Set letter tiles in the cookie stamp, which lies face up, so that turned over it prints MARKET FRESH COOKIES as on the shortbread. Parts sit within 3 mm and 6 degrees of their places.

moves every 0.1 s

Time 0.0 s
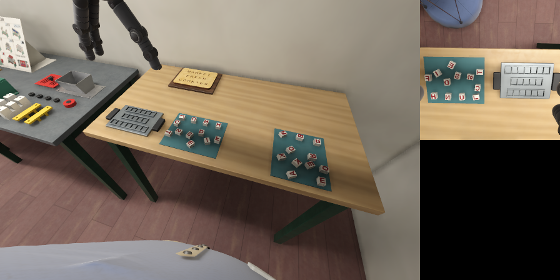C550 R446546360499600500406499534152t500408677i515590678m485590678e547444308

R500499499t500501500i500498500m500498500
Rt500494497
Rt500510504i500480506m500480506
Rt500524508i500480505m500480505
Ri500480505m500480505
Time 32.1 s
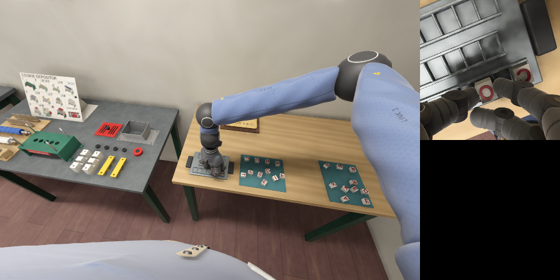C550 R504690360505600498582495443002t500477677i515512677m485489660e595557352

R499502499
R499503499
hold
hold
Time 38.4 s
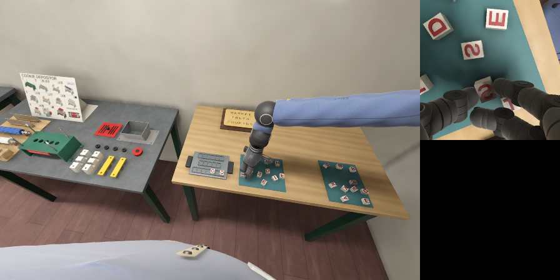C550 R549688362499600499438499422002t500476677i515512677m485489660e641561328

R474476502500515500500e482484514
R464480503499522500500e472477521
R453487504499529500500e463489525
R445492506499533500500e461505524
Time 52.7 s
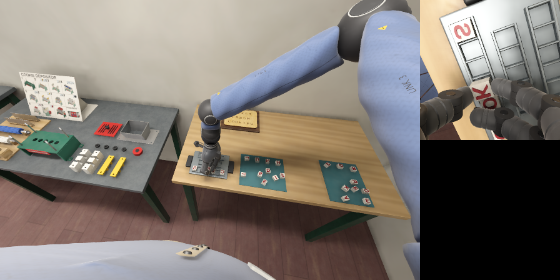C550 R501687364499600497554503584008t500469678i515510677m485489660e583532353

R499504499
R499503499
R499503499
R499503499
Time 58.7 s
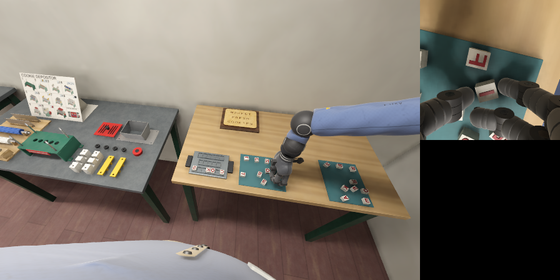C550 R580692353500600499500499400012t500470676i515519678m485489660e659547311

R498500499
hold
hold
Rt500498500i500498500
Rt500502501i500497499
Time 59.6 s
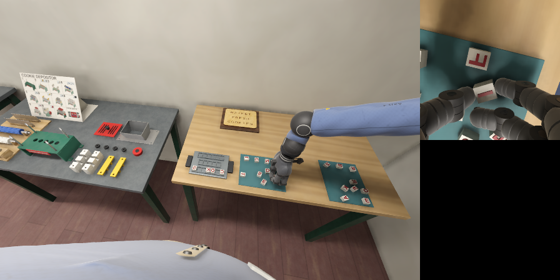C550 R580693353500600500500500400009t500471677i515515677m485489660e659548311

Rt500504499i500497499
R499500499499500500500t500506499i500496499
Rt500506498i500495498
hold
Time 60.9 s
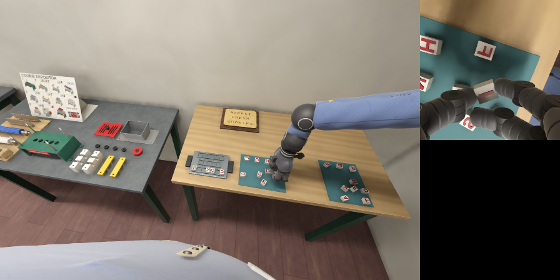C550 R577683353500600500509500400005t500474677i515514677m485489660e658541312

R470479504500476500500
R461487505500468500500
R455492506500463500500e465491531
R452496506500460500500e460492533
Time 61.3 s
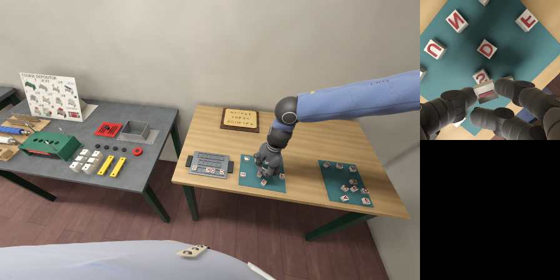C550 R561678356500600500553500415005t500474677i515514677m485489660e648536322

R451498506500460500500e458494532
R451499505500460500500e458496530
R452499505500460500500e458496528
R452499506500460501500e459496525
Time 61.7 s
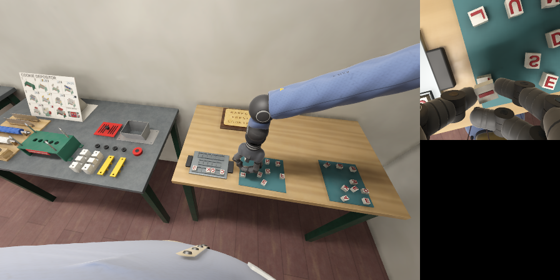C550 R541678358501600500591499459005t500474677i515514677m485489660e629533335

R452499506500460501500
R452498506500460501500
R452499506500460500500
R452499506500460500500e452493519
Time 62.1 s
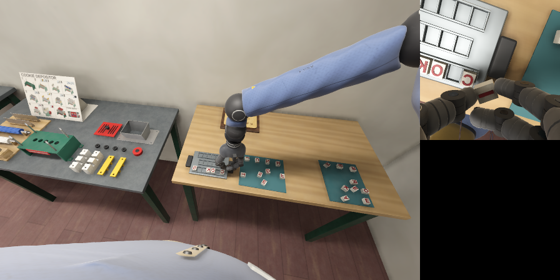C550 R522678361501600500599499516005t500474677i515514677m485489660e610530345

R451499506500460501500e453492516
R451501506500460501500
R453505506500461500500
R459508505500466500500
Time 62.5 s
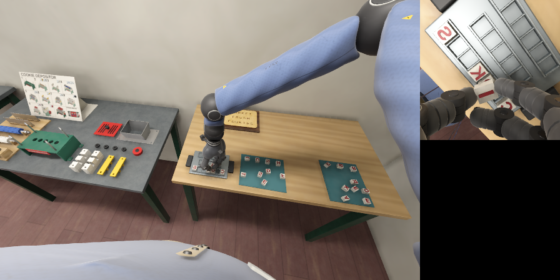C550 R502679364501600500574499567005t500474677i515514677m485489660e589527351

R467510504500473501500
R478511503500482501500
R486510501500489501500
R494506500501494500500
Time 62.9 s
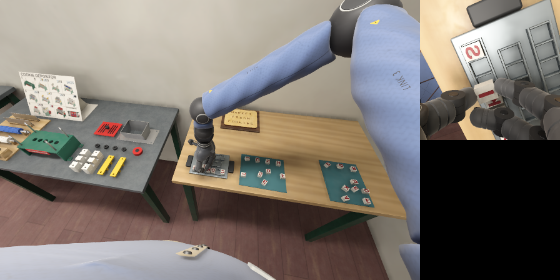C550 R494684365500600500556500583005t500474677i515514677m485489660e578529354

hold
hold
hold
R499499499
R499502499
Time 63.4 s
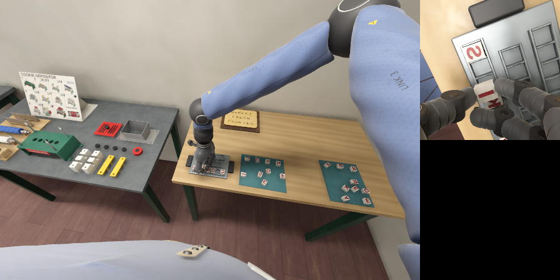C550 R494684365500600501555499583005t500474677i515514677m485489660e577529354

R499506500
R499508500
R498507500
R498505499
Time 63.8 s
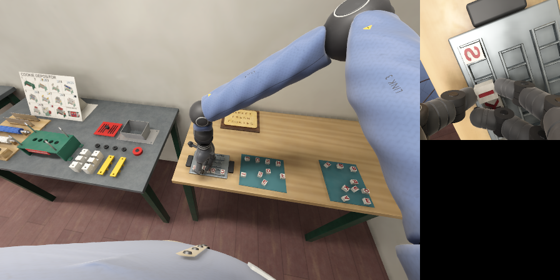C550 R494687365500600501556499583005t500474677i515514677m485489660e576532354

R499503499
R499502499
R499502500
R499502500
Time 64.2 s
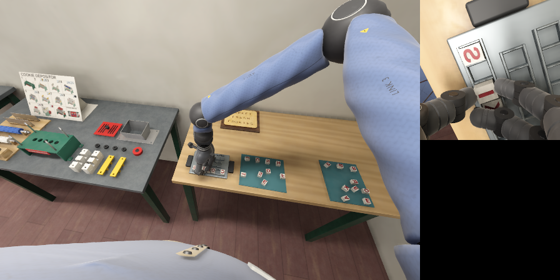C550 R494689365500600501556499583005t500474677i515513677m485489660e576533355

Ri500497499
R499501499
hold
hold
Rt500497500i500502500
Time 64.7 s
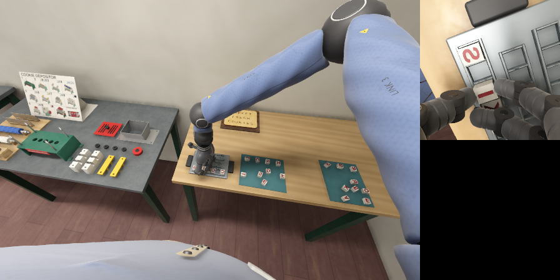C550 R494689365500600501556499583006t500473677i515513676m485489660e576533355

hold
Rt500498499
Rt500497500i500502500
Rt500498500i500502500
Rt500499500i500502500
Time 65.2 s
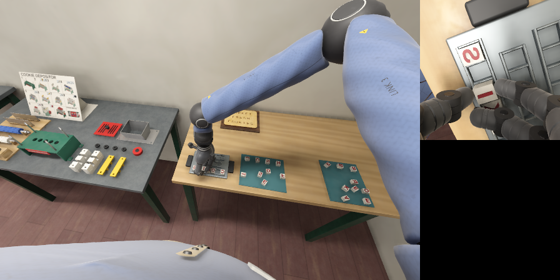C550 R494689365500600501556499583010t500469676i515514675m485489660e576533355

Ri500503500
Ri500504501
Ri500504501
hold
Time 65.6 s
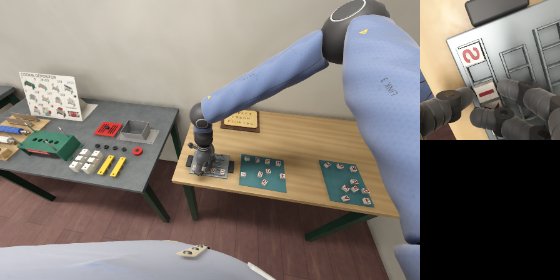C550 R494689365500600501556499583012t500469676i515518676m485489660e576534355

Rt500501500i500500501
hold
R499498499
R499492499
R500484499i500500501
R506479498
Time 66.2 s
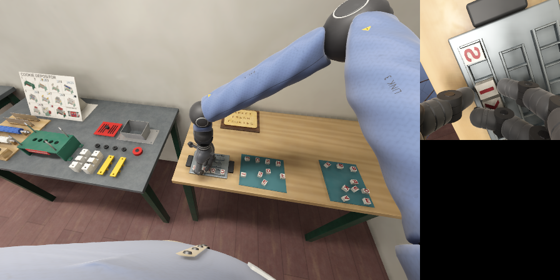C550 R494686365500600501556499583011t500470676i515518677m485489660e577531354

R514478496500502500500
R526480493500504500500e527482492
R537484490500506500500e535484490
R550490487500508500500
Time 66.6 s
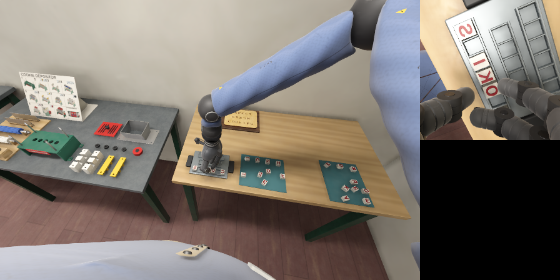C550 R504679363500600501560499580011t500470676i515518678m485489660e587524351

R558495485500509500500
R562497484500509500500
R562498483499510500500
R562499484499510499500e555495474
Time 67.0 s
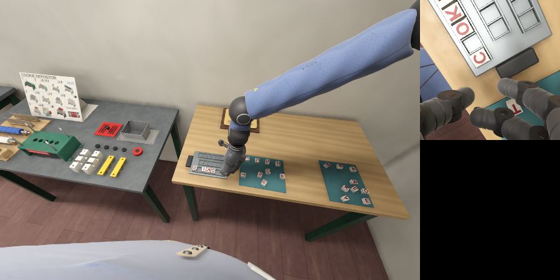C550 R529678356499600501570499571011t500470676i515518678m485489660e611522342

R561500484500509499500e552495472
R561502484500509499500e554499469
R559505484500510499500
R551509486499509500500e555520466
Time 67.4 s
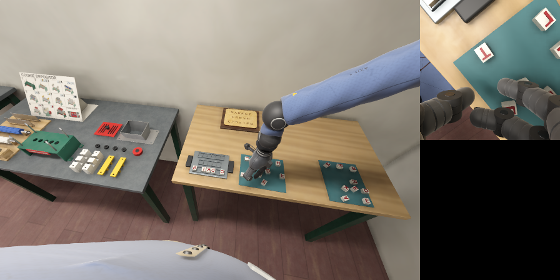C550 R555679350500600501579499561011t500470676i515518678m485489660e633521330

R541511489500506500500e554535466
R528512493500504499500e543541473
R516512495500503499500e529536481
R506507498e513522491
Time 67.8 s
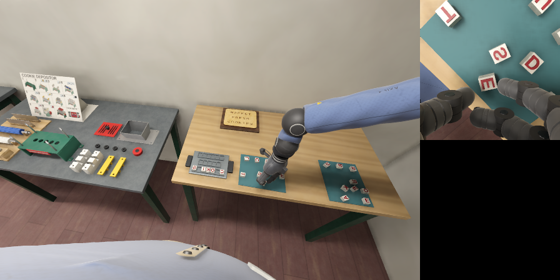C550 R568684347500600501583500555011t500470676i515518678m485489660e650535319

R500502499e504509497
Re501503499
hold
hold
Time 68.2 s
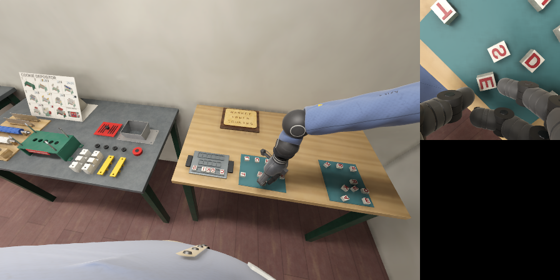C550 R569685346500600501584499555011t500470676i515518678m485489660e652536318

R499505500500502500500
R498511500500503500500
R498514499500503500500
R498512499
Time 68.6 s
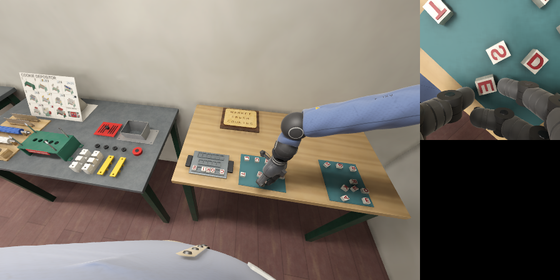C550 R569689347500600501585499552011t500470676i515518678m485489660e651540319

R499509499
R499506499
hold
hold
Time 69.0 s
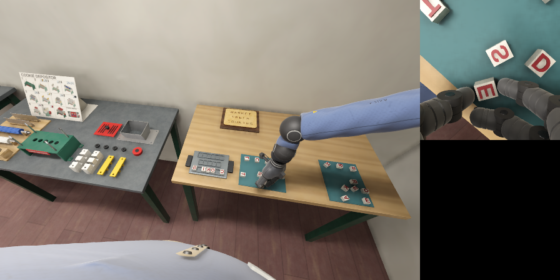C550 R569692346500600501586499552011t500470676i515518678m485489660e651543319

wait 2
Rt500503501i500497500
hold
Rt500503500i500497499
Rt500502500i500496499
